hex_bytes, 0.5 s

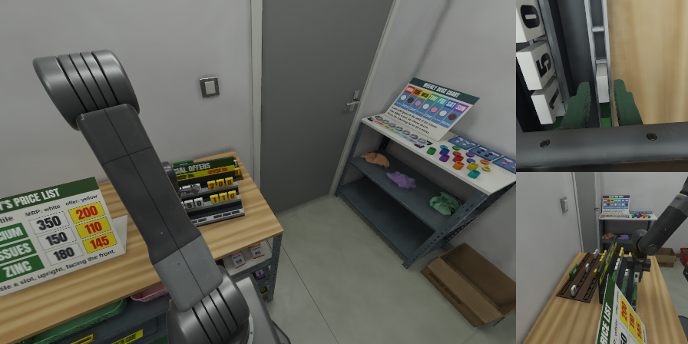R -303 664 482, 0 100 0, 28 0 -96, 26. Base. Camera 733, 0 66 75, 100 0 0

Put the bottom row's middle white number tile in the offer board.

9656782BE800800800C41800800800
